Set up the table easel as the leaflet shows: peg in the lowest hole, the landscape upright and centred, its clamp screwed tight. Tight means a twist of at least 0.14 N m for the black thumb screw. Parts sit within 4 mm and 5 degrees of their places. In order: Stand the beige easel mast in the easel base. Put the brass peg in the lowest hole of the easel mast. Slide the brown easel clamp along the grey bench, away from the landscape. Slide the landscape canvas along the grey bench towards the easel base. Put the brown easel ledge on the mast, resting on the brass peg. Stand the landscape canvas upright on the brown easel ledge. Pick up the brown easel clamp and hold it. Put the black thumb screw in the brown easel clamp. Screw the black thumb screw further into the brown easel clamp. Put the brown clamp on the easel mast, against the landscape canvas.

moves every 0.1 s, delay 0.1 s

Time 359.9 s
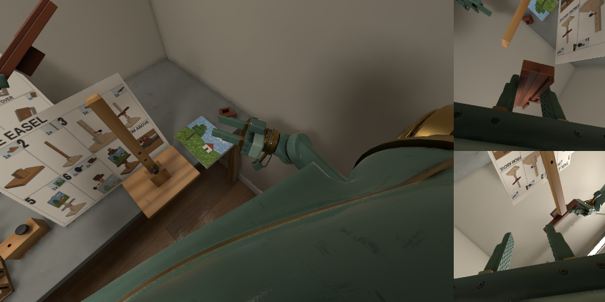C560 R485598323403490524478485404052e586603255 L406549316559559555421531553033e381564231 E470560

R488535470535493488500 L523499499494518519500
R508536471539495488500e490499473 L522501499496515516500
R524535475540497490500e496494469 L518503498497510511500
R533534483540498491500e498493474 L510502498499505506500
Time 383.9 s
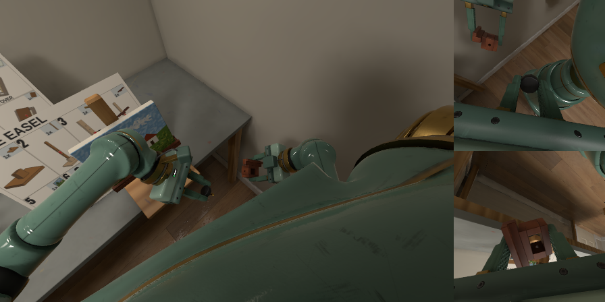C560 R519637312435575513504521402056e565603234 L491613291566575496491503400028e409592240 E470560

L534525537501480490500e539526491
L526521531501484491500e533519491
L518516522501488493500
L509509512
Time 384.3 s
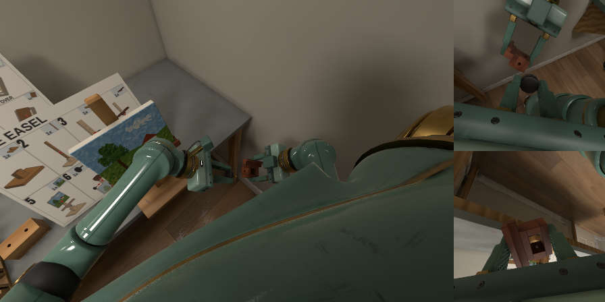C560 R519637312435575513504521402056e565603234 L504624306575564515519501402028e423600237 E470560

hold
hold
hold
L506504503502502498500
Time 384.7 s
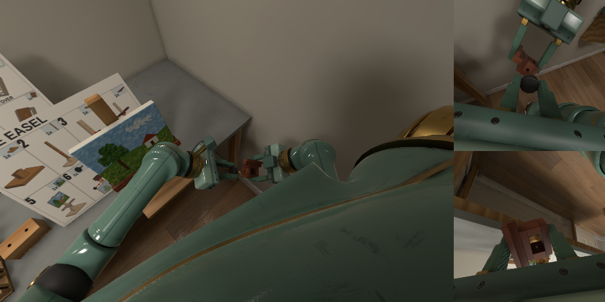C560 R519637312435575513504521402056e565603234 L505625307575564517521502402028e424600237 E470560

L512508506505503498500
L511509506504502499500
L508506503
L506505501
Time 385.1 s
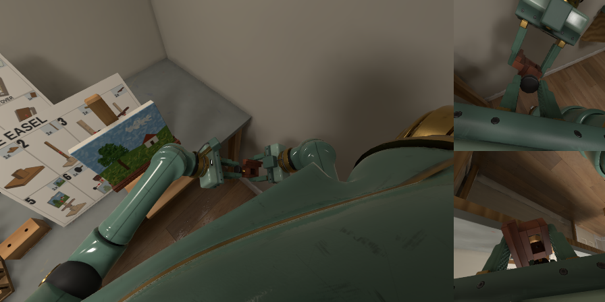C560 R519637312435575513504521402056e565603234 L509628309577561517517506402028e428601238 E470560

L506504501
L504503501500501500500
L502501500500501500500
hold
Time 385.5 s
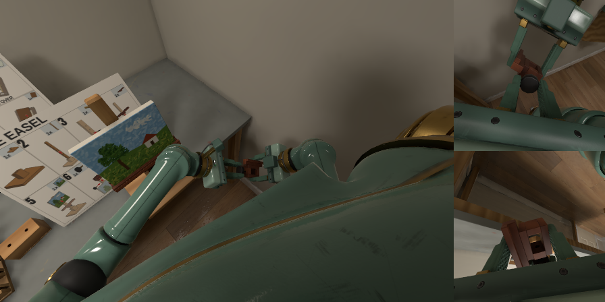C560 R519638313435575514503521402056e565603234 L510629309577561517517506402028e430601238 E470560

hold
L501501500519515504500
L501501500538530508500
L501501500544535509500
L501501500545536510500
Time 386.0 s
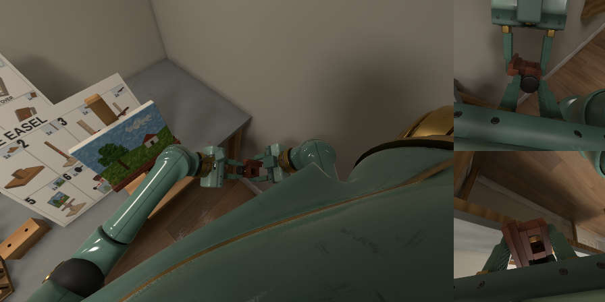C560 R519638313436575514504521402056e565603234 L510629309577561517480548415028e428601239 E470560

L501501500545536510500
L501501500544536510500
L501501500544535510500
L501501500545535510500
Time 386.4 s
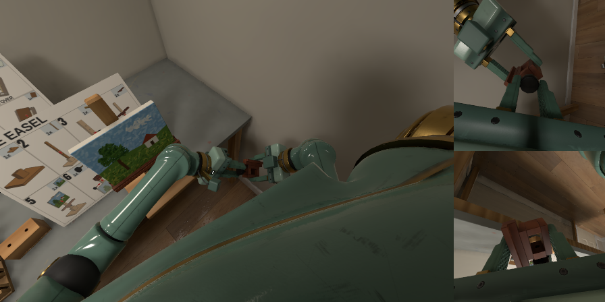C560 R519638313435575514504521402056e565603234 L511629309577562516441579484028e427599240 E470560

L501501501545536510500
L501501501545536510500
L501501501545535510500e501500501
L501501500545535510500
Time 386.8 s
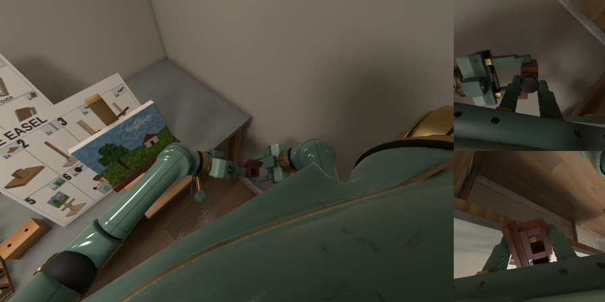C560 R519638313436575514504521402056e565603234 L511629309577562516448545573028e426598241 E470560

L501501500545535510500
L501501501545536509500
L501500501545536510500
L501500501545535510500
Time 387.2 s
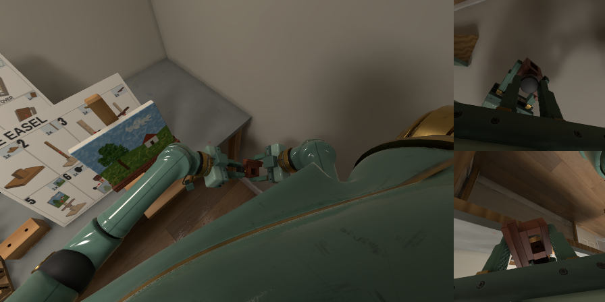C560 R519638313436575514503521402056e565603234 L511629309576562516489487599028e425597242 E470560

L501501500545535509500
L501501500545535509500
L501500501545535510500
L501500501545536510500
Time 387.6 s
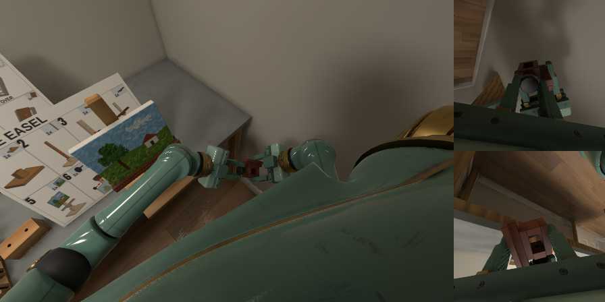C560 R519638313435575514503521402056e565603234 L511629309576562517547429552028e423596243 E470560

L502500500545536509500
L502501500545535509500
L501500500545535509500
R498498499 L501500500542533509500
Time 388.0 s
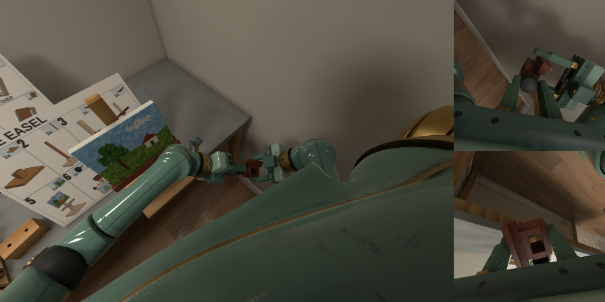C560 R519638313435575514503521402056e565603234 L511629309576562517564430469028e422596244 E470560

L501500501527521505500
hold
L501501500
hold
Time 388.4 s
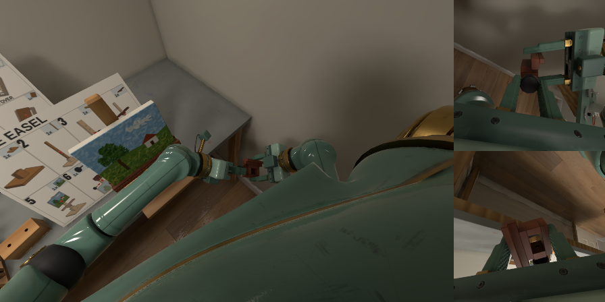C560 R519638313436575514504521402056e565603234 L511629309577561518561438451028e421595244 E470560

L502500500500500500514
L502500500500500500512
hold
L500500500
L499500500497498500500
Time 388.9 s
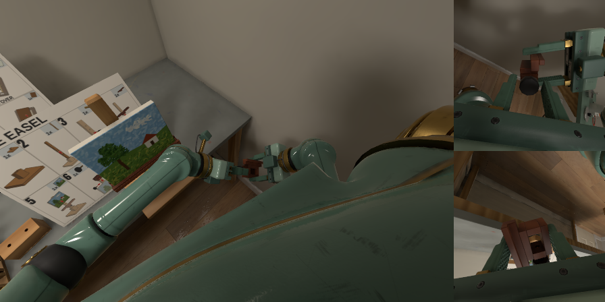C560 R519637312435575513504521402056e565603234 L511629309577562518561438451040e422595244 E470560

L499499500481486496500e503502498
L500499500464472492500
L500500499456466491500
L500499500455465491500
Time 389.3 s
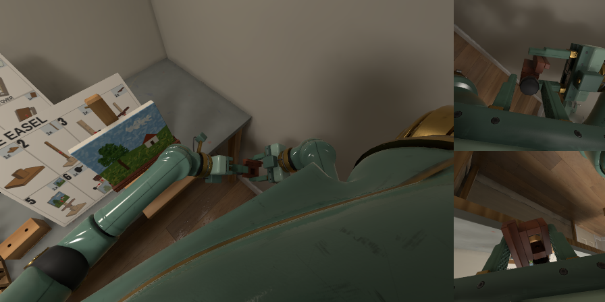C560 R519637313435575513504521402056e565603234 L511629309577562517563422496040e423596244 E470560

L500499500455465491500
L500499500454465491500
L500500500454465491500
L500500500455465491500e504503498
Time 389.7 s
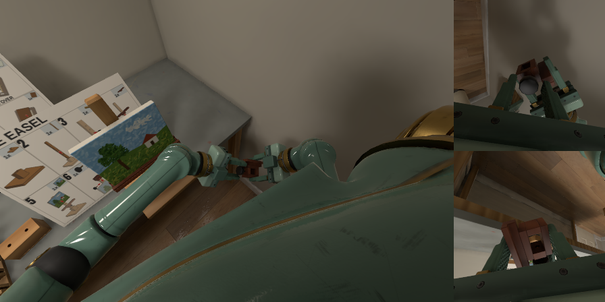C560 R519637313435575513504521402056e565603234 L511629310577562516532441574040e423596244 E470560

L500500500455465491500
L500499500455465491500
L500499500455465491500
L500500499455465491500
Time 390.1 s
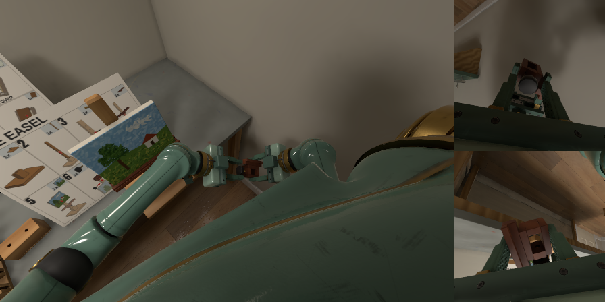C560 R519637313435575513504521402056e565603234 L511629310577561516477504597040e424597243 E470560

L500500499455465491500
L499500500455465491500e503503496
L499499500455465491500
L500499500455465491500
